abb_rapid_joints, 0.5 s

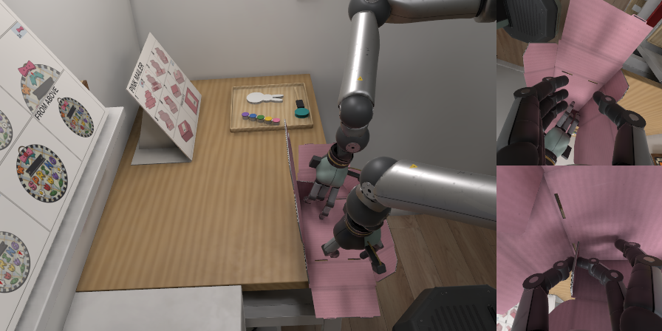R joints 91 7 -120 89 -72 -19 92, 555 -86 41, 31 -24 -92, 16 97 -20, 0, tips 0 -13 142, 23 62 148, 0 1 142, -23 21 147. L joints 87 51 -104 102 -56 10 -23, 518 175 104, 1 -41 -91, 96 25 -10, 38, tips 0 31 145, 23 -25 146, 0 -25 146, -23 -25 146. Torso joints 769. Base. Camera 700 901 890, 2 -80 -60, -100 1 -6
T_ROB_R: MoveAbsJ [90.6,7.0,-120.2,89.2,-71.7,-18.8,91.5], vmax, fine, tool0;
T_ROB_R: g_MoveTo 0.0;
T_ROB_R: Set_thumb [0.0,-13.1,142.0];
T_ROB_R: Set_index [23.0,61.7,147.5];
T_ROB_R: Set_middle [0.0,1.4,142.0];
T_ROB_R: Set_ring [-23.0,21.4,146.9];
T_ROB_L: MoveAbsJ [87.3,51.0,-103.6,101.7,-55.5,10.2,-23.1], vmax, fine, tool0;
T_ROB_L: g_MoveTo 38.1;
T_ROB_L: Set_thumb [0.0,31.0,144.9];
T_ROB_L: Set_index [23.0,-24.8,146.3];
T_ROB_L: Set_middle [0.0,-24.8,146.4];
T_ROB_L: Set_ring [-23.0,-25.2,146.4];
Set_torso [768.6];
Set_base [0.0,0.0,0.0];

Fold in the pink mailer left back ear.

T_ROB_R: MoveAbsJ [88.6,3.5,-122.2,84.7,-73.4,-18.8,92.0], vmax, fine, tool0;
T_ROB_R: Set_thumb [0.0,8.1,130.2];
T_ROB_R: Set_index [23.0,62.3,148.5];
T_ROB_R: Set_middle [0.0,-20.9,128.2];
T_ROB_R: Set_ring [-23.0,21.3,146.9];
T_ROB_L: MoveAbsJ [80.7,51.8,-104.9,86.3,-44.6,25.7,-45.9], vmax, fine, tool0;
T_ROB_L: g_MoveTo 35.9;
T_ROB_L: Set_thumb [0.0,27.1,144.5];
T_ROB_L: Set_index [23.0,-25.5,146.2];
T_ROB_L: Set_middle [0.0,-26.5,146.2];
T_ROB_L: Set_ring [-23.0,-26.2,146.2];
Set_torso [767.4];
Set_base [0.0,0.1,0.0];
